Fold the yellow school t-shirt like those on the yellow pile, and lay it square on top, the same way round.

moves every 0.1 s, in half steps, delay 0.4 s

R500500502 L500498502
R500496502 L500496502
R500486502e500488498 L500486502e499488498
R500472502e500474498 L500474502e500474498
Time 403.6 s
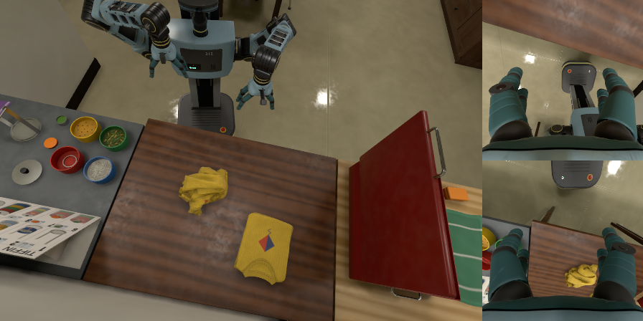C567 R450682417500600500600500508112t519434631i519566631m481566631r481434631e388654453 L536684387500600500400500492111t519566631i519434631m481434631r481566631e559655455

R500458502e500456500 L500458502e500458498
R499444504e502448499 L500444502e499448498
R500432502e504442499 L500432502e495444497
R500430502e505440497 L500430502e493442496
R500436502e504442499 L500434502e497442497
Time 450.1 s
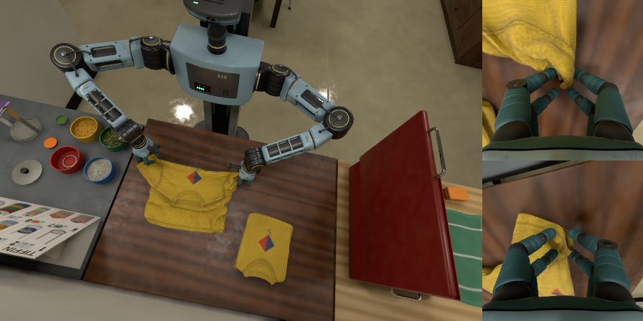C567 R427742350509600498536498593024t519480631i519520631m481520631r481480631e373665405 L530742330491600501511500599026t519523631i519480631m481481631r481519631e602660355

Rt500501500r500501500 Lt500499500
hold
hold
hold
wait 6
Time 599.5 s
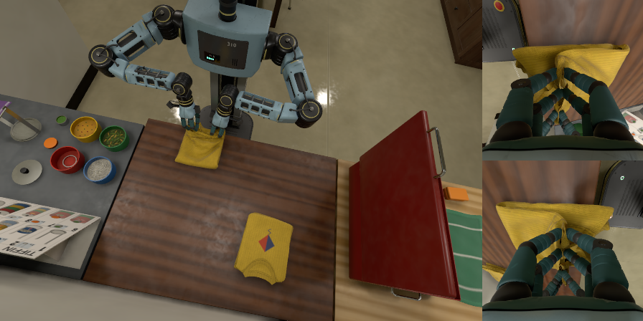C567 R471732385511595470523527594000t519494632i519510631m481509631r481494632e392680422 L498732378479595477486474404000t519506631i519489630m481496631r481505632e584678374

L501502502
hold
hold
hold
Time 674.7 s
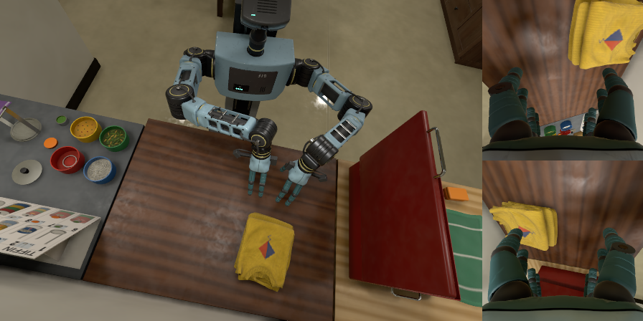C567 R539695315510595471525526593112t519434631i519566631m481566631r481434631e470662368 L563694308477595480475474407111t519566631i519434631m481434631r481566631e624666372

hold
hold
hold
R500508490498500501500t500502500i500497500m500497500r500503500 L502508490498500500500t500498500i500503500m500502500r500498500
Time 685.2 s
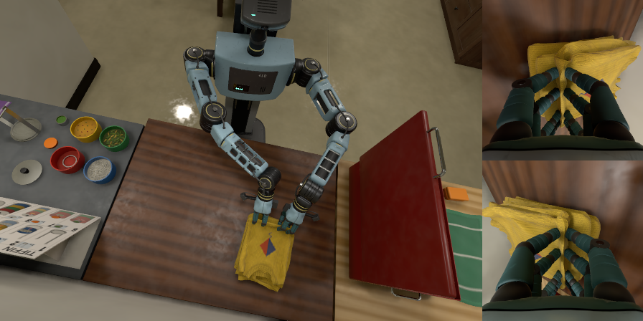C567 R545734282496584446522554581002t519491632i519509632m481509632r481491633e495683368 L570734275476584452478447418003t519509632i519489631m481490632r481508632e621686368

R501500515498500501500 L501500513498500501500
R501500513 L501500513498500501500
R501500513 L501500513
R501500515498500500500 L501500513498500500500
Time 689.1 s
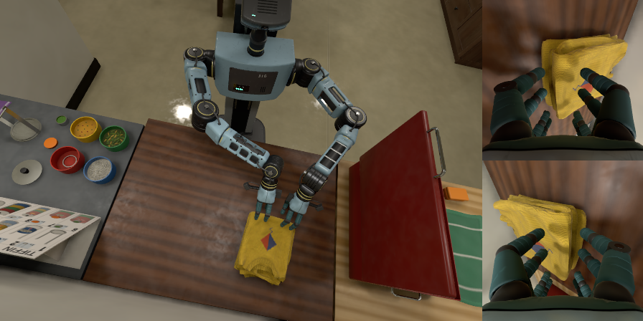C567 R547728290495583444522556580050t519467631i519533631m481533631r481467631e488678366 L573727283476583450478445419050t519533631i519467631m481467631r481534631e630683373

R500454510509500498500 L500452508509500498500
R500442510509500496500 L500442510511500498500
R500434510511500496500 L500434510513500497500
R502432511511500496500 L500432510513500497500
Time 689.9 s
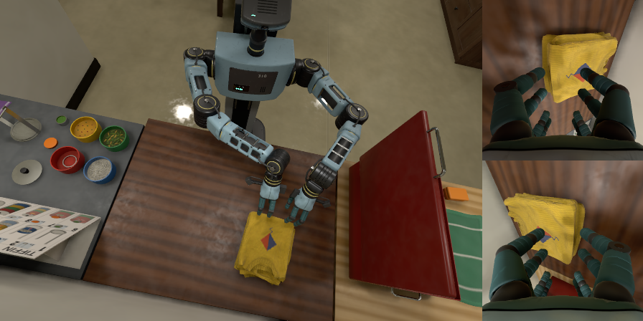C567 R548713292498588453523546585050t519467631i519533631m481533631r481467631e490672368 L573713285478588458477454414050t519533631i519467631m481467631r481534631e627677372

R500452510509500498500 L500452508
L499472506
hold
hold
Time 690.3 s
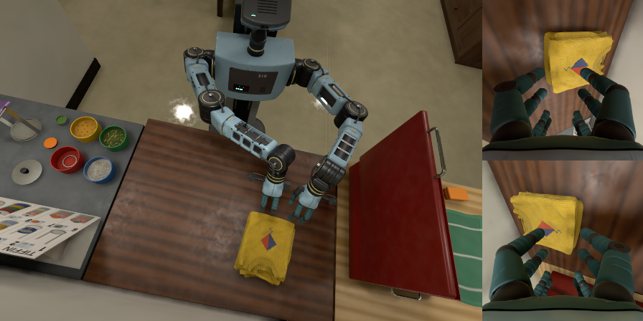C567 R548702294500591459524540588050t519467631i519533631m481533631r481467631e495668370 L573702287479591464476460412050t519533631i519467631m481467631r481534631e623672371

hold
hold
hold
hold
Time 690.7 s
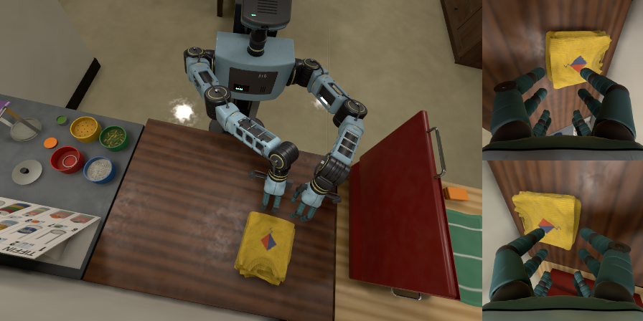C567 R549698294500592462524537590050t519467631i519533631m481533631r481467631e500665372 L574697287480592467476463410050t519533631i519467631m481467631r481534631e620669370

R495500505
hold
hold
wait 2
R500496518t500488500i500512500m500512500r500488500 L502496517500500498500t500512500i500488500m500488500r500511500
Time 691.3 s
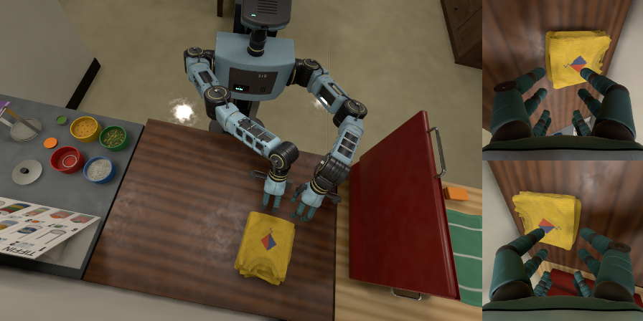C567 R549698294500592461524537590050t519467631i519533631m481533631r481467631e500665372 L574697287480592467476462411050t519533631i519467631m481467631r481534631e620669370

R505494532t500477500i500524500m500524500r500476500e471490493 L505494530t500524500i500476500m500476500r500523500
R506492545t500470500i500531500m500531500r500469500 L509492543502500499500t500531500i500469500m500469500r500531500
R507492549m500523499 L510492547r500523499
R509492549502500500500 L512492548r500513499
R510492547r500495499 L510492547
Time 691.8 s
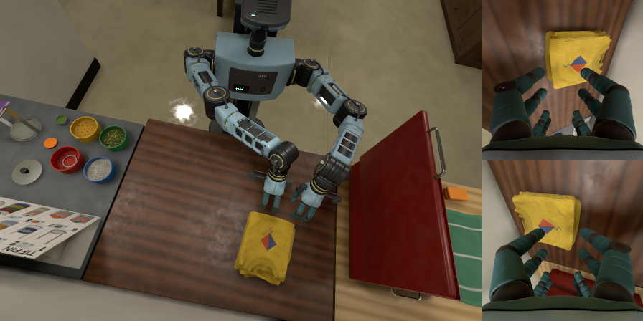C567 R549698295500592461524537590055t519464631i519535632m481535631r481465632e498665372 L574697288480592467476463411054t519535631i519465631m481465631r481535631e621669370

R510492547504500499500 L510490545
R510492547 L510490547502500499500
R508492547 L510490547
R508492547 L510492547504500499500
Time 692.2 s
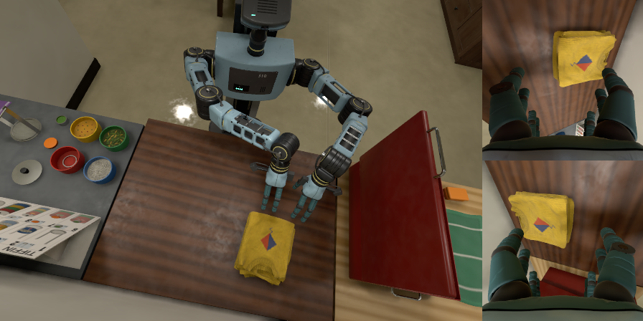C567 R550697302500592461524538589112t519435631i519565632m481564631r481436632e492663370 L576696294481593467476463410111t519566631i519435631m481435631r481564631e627669373

R508492547 L510492547
R510492547 L512492548e526494522
R510492547502500499500e493488503 L512490548
R510492547 L510490547502500499500
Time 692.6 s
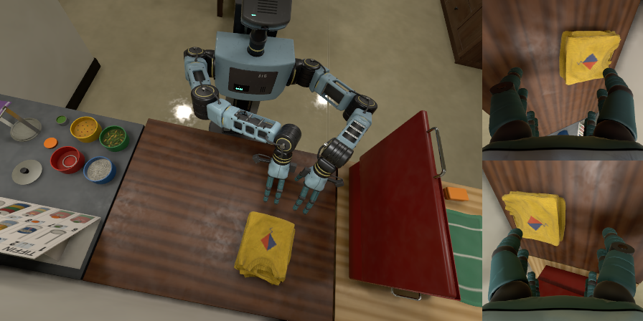C567 R552695309500593462525536590112t519434631i519566631m481565631r481434631e489662370 L578695301481593468476464410111t519566631i519434631m481434631r481566631e632669377

R510490547 L510490547
R508492545502500500500 L509492543
R505494532 L505494532
hold
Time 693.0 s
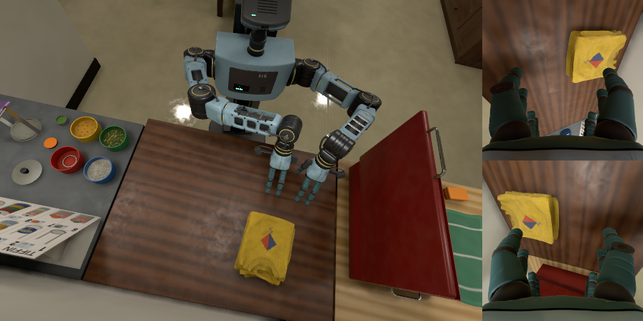C567 R554694316500593463524536590112t519434631i519566631m481566631r481434631e487661370 L580694309481593469476465410111t519566631i519434631m481434631r481566631e637668381

L500498508
hold
hold
hold
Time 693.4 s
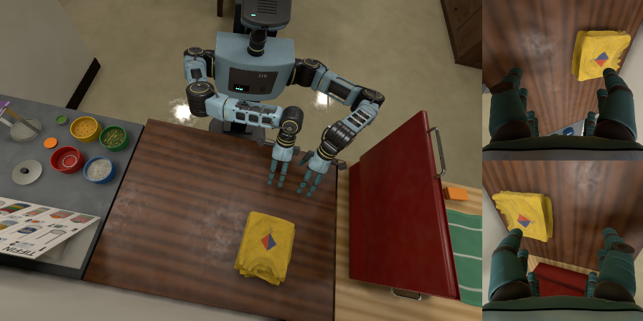C567 R556693323501593463525535590112t519434631i519566631m481566631r481434631e486659370 L581693315482593469476465409111t519566631i519434631m481434631r481566631e641668384

hold
R500498502
hold
hold
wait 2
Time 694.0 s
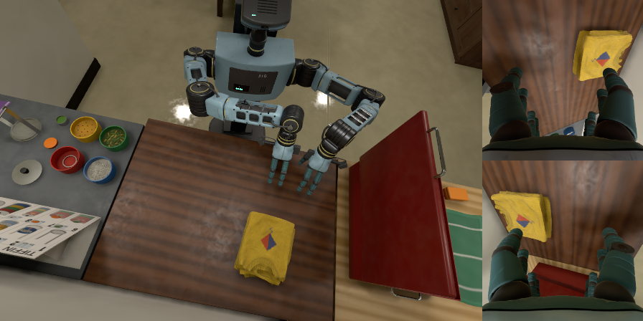C567 R556693323501593464525535590112t519434631i519566631m481566631r481434631e486659371 L582693316481594470476466409111t519566631i519434631m481434631r481566631e641668385

hold
hold
hold
hold
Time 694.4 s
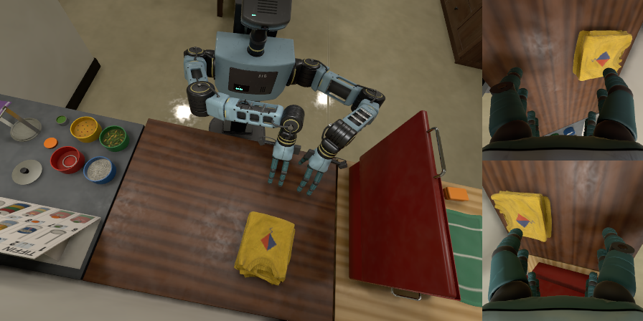C567 R556693323500593464525535590112t519434631i519566631m481566631r481434631e486659371 L582693316482594470476466409111t519566631i519434631m481434631r481566631e641668385

hold
hold
hold
hold
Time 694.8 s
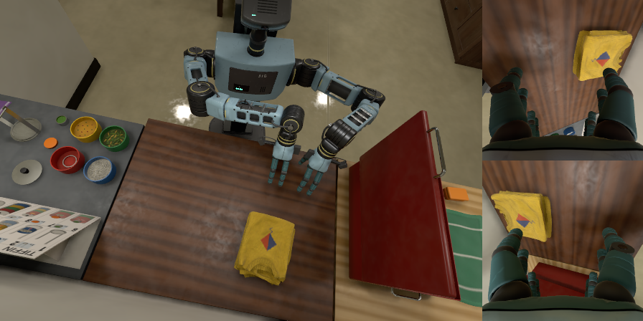C567 R556693323500593464525535590112t519434631i519566631m481566631r481434631e486659371 L582693316482594470476466409111t519566631i519434631m481434631r481566631e641668385

done
